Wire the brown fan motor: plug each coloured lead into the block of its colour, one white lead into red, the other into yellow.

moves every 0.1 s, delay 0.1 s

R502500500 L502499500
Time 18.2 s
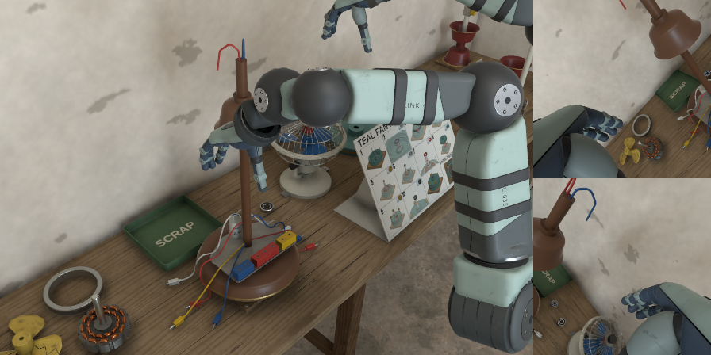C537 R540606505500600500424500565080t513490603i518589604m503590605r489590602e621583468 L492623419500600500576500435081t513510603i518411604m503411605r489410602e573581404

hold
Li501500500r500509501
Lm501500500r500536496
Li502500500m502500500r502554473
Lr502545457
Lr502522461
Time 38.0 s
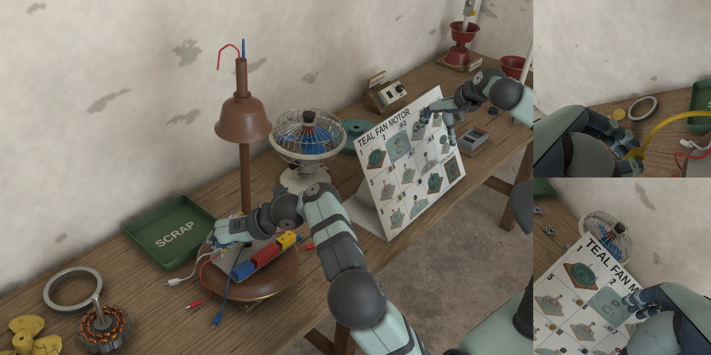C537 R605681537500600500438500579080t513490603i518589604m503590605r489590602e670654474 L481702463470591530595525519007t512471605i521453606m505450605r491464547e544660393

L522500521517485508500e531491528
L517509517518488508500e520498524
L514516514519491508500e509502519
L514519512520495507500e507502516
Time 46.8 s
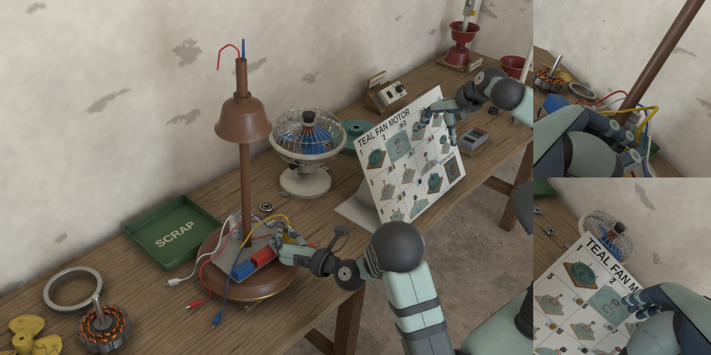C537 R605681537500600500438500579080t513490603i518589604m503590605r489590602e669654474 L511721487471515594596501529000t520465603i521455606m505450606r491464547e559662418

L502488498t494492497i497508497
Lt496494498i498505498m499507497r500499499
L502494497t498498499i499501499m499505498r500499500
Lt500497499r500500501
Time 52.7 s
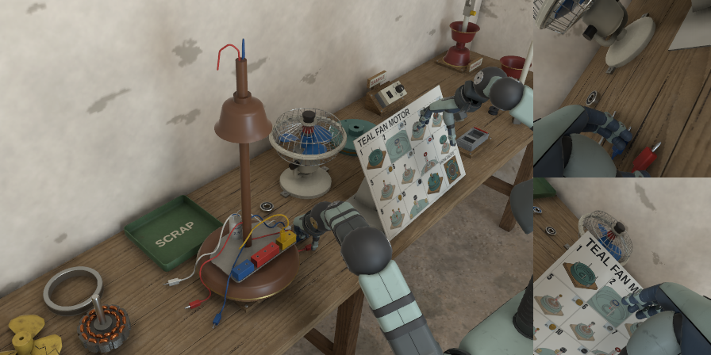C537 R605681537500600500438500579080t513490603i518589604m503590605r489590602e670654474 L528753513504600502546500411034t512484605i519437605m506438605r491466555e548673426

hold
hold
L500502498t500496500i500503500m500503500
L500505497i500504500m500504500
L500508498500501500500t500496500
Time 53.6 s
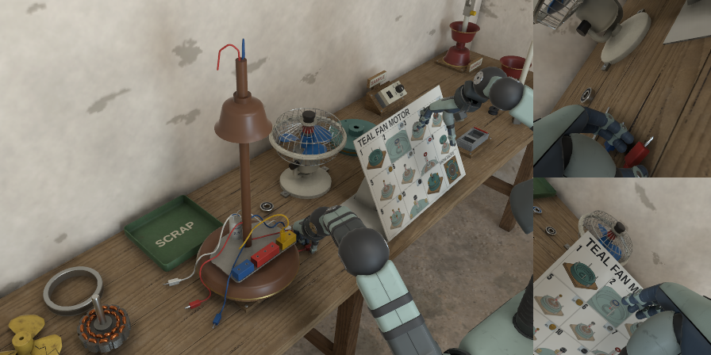C537 R605681537500600500438500579080t513490603i518589604m503590605r489590602e670654474 L528757513504600502545500411025t513479604i519441605m506442605r491466555e547675427

Lt500501500i501501500m500500501r500500501
hold
Lm500498501
Lt500501501i500500501m500500501
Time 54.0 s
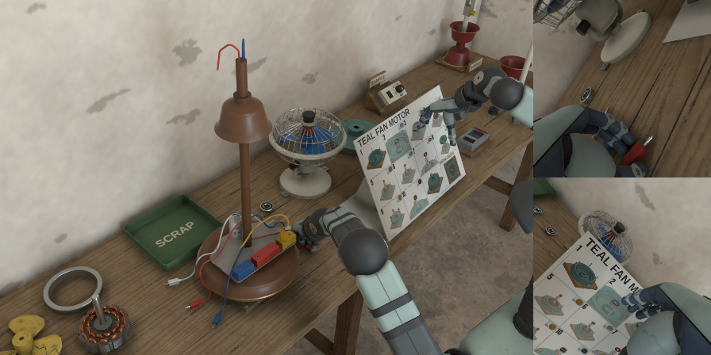C537 R605681537500600500438500579080t513490603i518589604m503590605r489590602e670654474 L528757513503600502545500411022t513478604i520443605m505444605r491466556e547675427

L501500499t500497500i500504500m500504500
L501499498t500496500i500505500
L501499498t500495500i500506500m500505500
Li500505500m500504500
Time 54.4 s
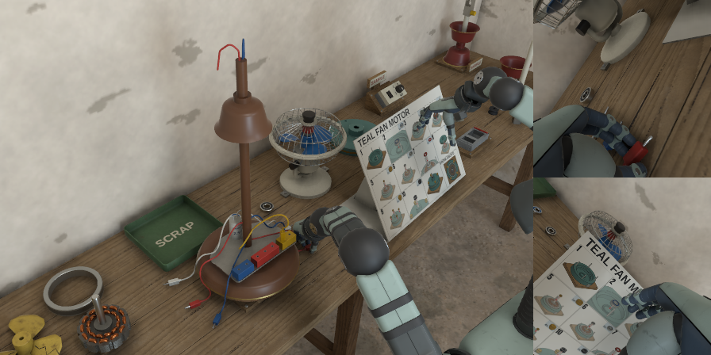C537 R605681537500600500438500579080t513490603i518589604m503590605r489590602e670654474 L528757513504600502545500411015t513475604i520447605m505448605r491466556e547675427

Lt500496500i500505500m500504500
Lt500496500i500506500m500504500
Lt500501500i500506500m500505500
Lt500496499i499502499m500501499r500500499
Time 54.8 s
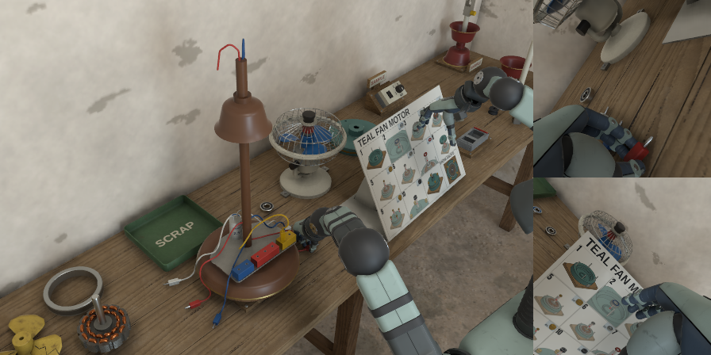C537 R605681537500600500438500579080t513490603i518589604m503590605r489590602e670654474 L528757513504600502545500411009t513473605i521452606m505451606r491466556e547674427

L500499499t501488496i498504498m500503498r500500498
L500495499501501501500t502481493i498505497m499505497
L500490499502501502500i498507497m499506497r500500498
L501484498504503505500i499509496m499508496r500500498
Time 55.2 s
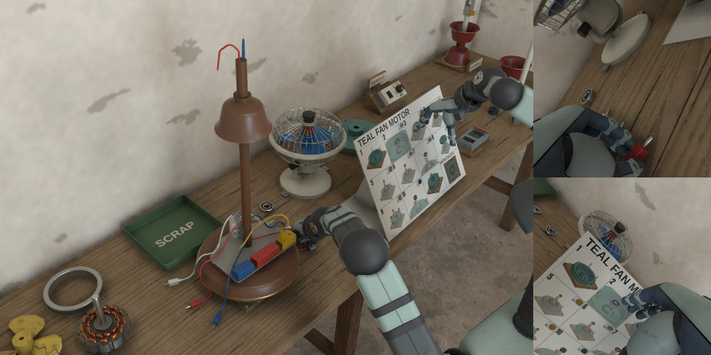C537 R605681537500600500438500579080t513490603i518589604m503590605r489590602e670654474 L528755513502600503545502410007t513471604i520451606m505451605r491466554e548673426

L502479498506505508500t502485495r500500498
L502475497510507511500r500500498
L502473497512509514500r500500498
L502473497514510517500
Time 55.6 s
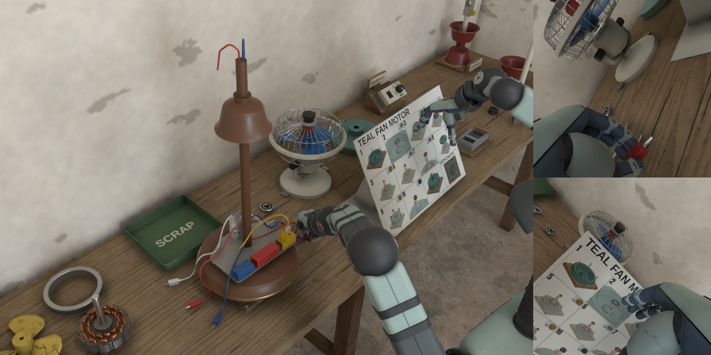C537 R605681537500600500438500579080t513490603i518589604m503590605r489590602e670654474 L528745512486598517533520408007t513471604i521452605m505452605r491466551e551667420

L503474497515511518500t502483494i498508497m500507497r500500498
L502475496515511519500
L502476495515510520500
L502476494515509520500r500499498
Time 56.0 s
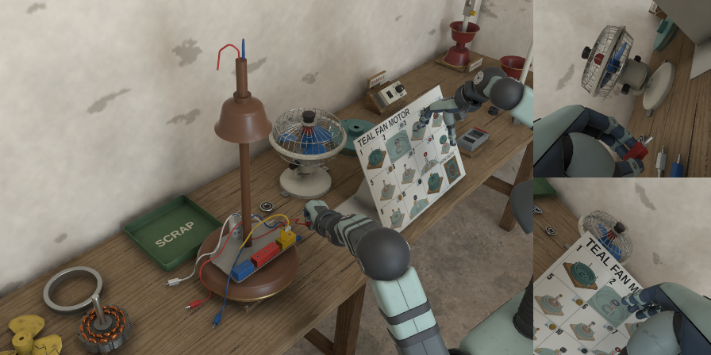C537 R605681537500600500438500579080t513490603i518589604m503590605r489590602e670654474 L529733512464584541508547412007t513471604i521452605m505451605r491466550e553662413

L502476494515509521500
L502478494513509521500
L501479493513508521500
L501481492511507520500r500499499
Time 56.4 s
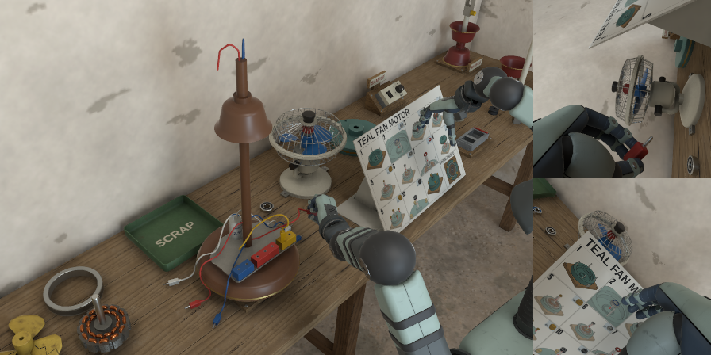C537 R605681537500600500438500579080t513490603i518589604m503590605r489590602e670654474 L529722510447558562478561424007t513471604i521452605m505451605r491465548e553660409

L501482491510506520500
L501482490508506519500
L501484488507505519500
L501485486505504518500
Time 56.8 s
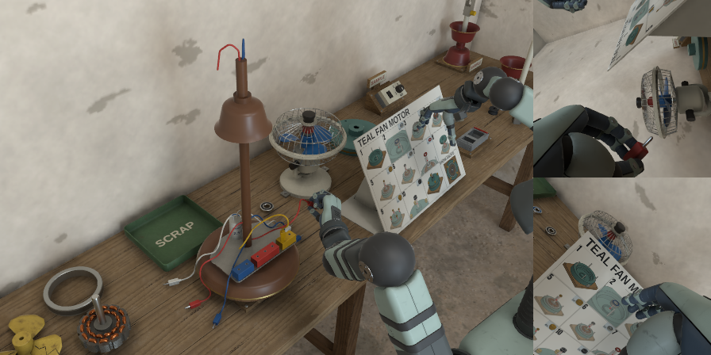C537 R605681537500600500438500579080t513490603i518589604m503590605r489590602e670654474 L529714506439533572454559434007t513471604i521452605m505451605r491464547e553660409

L500486484503504518500
L498487480502505519500
L495488474500506520500
L490489468498506520500
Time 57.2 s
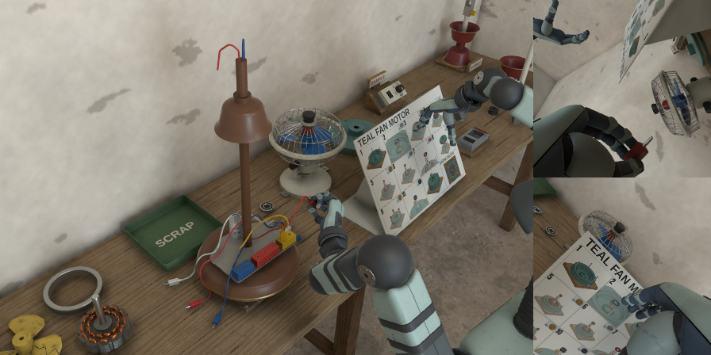C537 R605681537500600500438500579080t513490603i518589604m503590605r489590602e670654474 L528708497437514576435544438007t513471604i521452605m505451605r491464547e551659405

L485490464496506521500
L479492461494507520500
L474495461493507518500
L472502466493506515500
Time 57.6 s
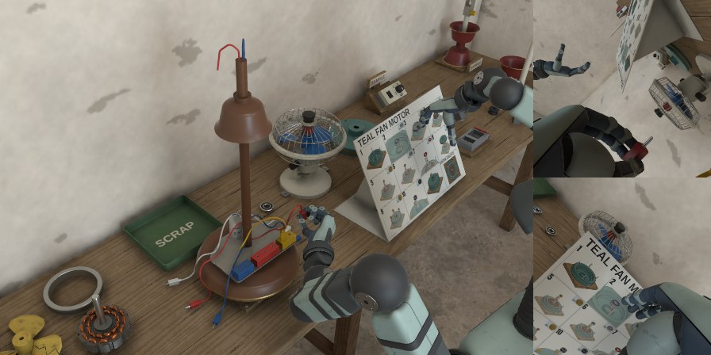C537 R605681537500600500438500579080t513490603i518589604m503590605r489590602e670654474 L519704481443504582420516443007t513471604i521452605m505451605r491464547e547658391

L474510476493505512500
L478517489495504508500
L481520501497502505500e475515497
L485519509498501502500e476516501
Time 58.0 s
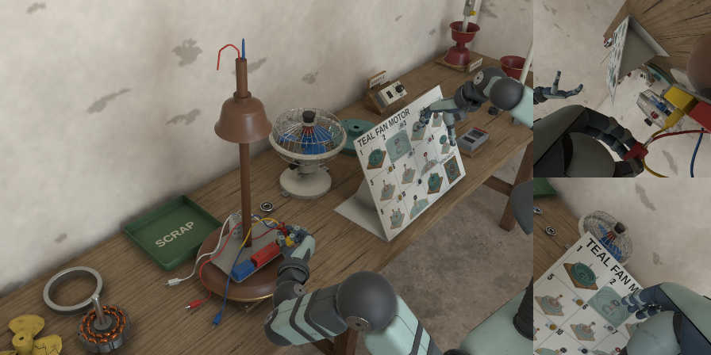C537 R605681537500600500438500579080t513490603i518589604m503590605r489590602e670654474 L509711475447504585415501447007t513471604i521452605m505451605r491464547e539662387

L490516512e482515510
L493511512
L495504510
L498500506
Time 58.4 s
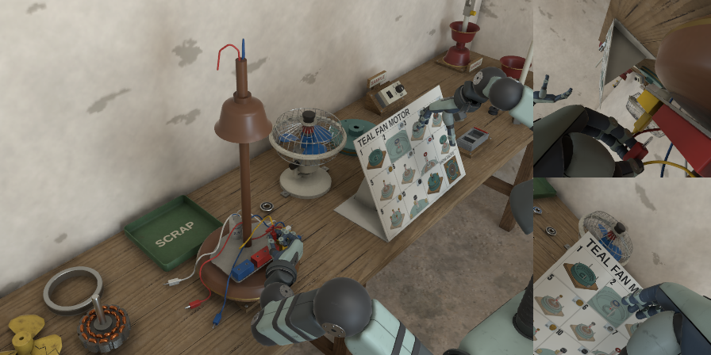C537 R605681537500600500438500579080t513490603i518589604m503590605r489590602e670654474 L505716480448504585415500448007t513471604i521452605m505451605r491464547e534667390

hold
hold
L501500500
hold
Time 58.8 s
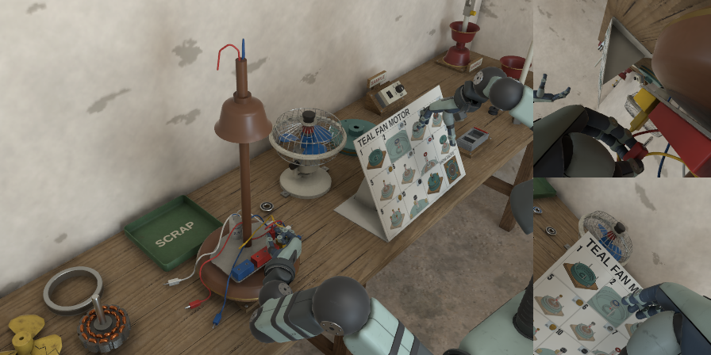C537 R605681537500600500438500579080t513490603i518589604m503590605r489590602e670654474 L505717480448504585415500448007t513471604i521452605m505451605r491464547e533667391

hold
hold
L502500499501500500500
L502502499
L501504499501500499500
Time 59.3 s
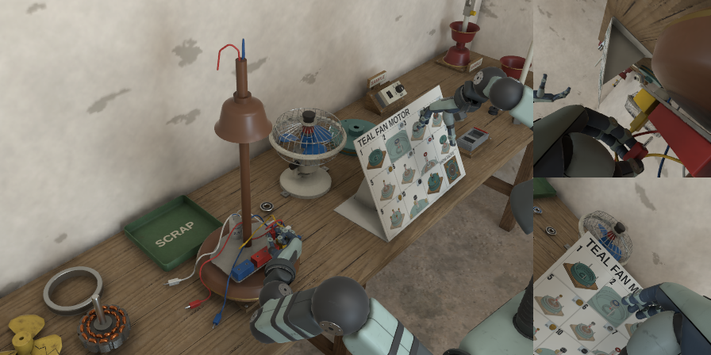C537 R605681537500600500438500579080t513490603i518589604m503590605r489590602e670654474 L505717480448504585415500448007t513471604i521452605m505451605r491464547e533667391

L501504499
L502504499
L502503500501500500500
L501503500
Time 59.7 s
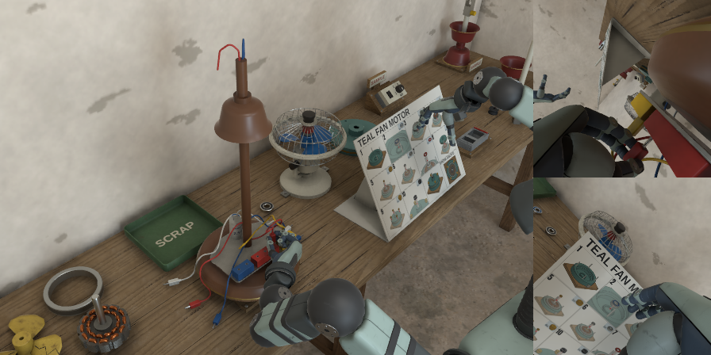C537 R605681537500600500438500579080t513490603i518589604m503590605r489590602e670654474 L505719480448503585415502448007t513471604i521452605m505451605r491464547e531669391

L500503500
L500502500
hold
hold
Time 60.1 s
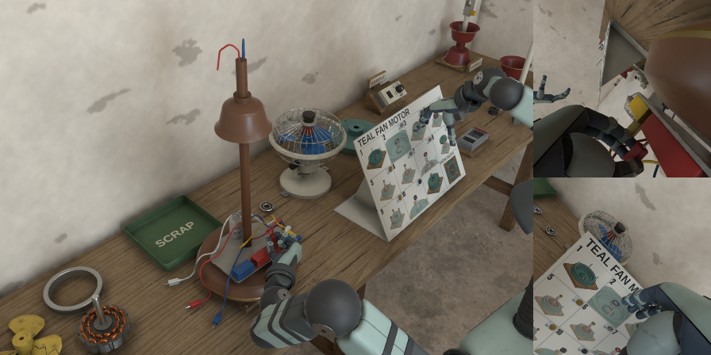C537 R605681537500600500438500579080t513490603i518589604m503590605r489590602e670654474 L505720480448503585415502448007t512471604i521452605m505451605r491464547e530670391

L501503499
L500505498
L499506498
L499507498
L499505499
